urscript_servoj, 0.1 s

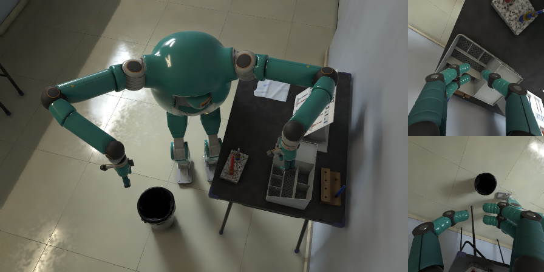R joints 114 92 -96 123 95 -72 -134, 425 -303 846, 0 0 -100, -99 -13 0, 21, tips 0 -20 129, 12 19 130, -12 18 130. L joints 98 90 -60 109 -79 95 -127, 471 336 944, 0 2 -100, -99 -17 0, 20, tips 0 19 145, 12 -18 147, -12 -18 146. Torso joints 394. Base. Camera 1070 -5 2178, -52 3 -85, 9 100 -2
servoj([1.9852, 1.6088, -1.6821, 2.1477, 1.6636, -1.2536, -2.3340]) # right
rq_move(212) # right
set_thumb([0.000, -0.020, 0.129]) # right
set_index([0.012, 0.019, 0.130]) # right
set_middle([-0.012, 0.018, 0.130]) # right
servoj([1.7025, 1.5750, -1.0449, 1.8955, -1.3770, 1.6618, -2.2143]) # left
rq_move(214) # left
set_thumb([0.000, 0.019, 0.145]) # left
set_index([0.012, -0.018, 0.147]) # left
set_middle([-0.012, -0.018, 0.146]) # left
set_torso([0.394])
set_base([0.000, 0.000, 0.0000])

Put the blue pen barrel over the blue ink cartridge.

servoj([1.6602, 1.6105, -1.0537, 1.7651, -1.3924, 1.6458, -2.1450]) # left
set_index([0.012, -0.019, 0.147]) # left
